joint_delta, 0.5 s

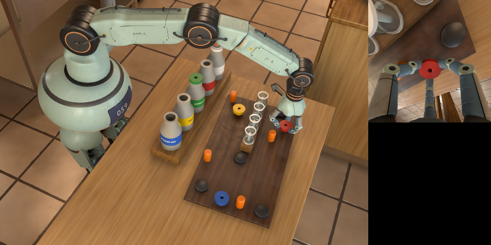R joints -17 70 46 -1 60 -12, 651 205 41, 0 0 -100, 86 50 0, 38, tips 0 -26 145, 24 14 145, -24 14 145. Torso joints 318. Base. Camera 725 -801 1145, -28 59 -76, 90 44 1

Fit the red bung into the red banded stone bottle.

R483342693498463450485t500529485i465479476m535480475 B500500500
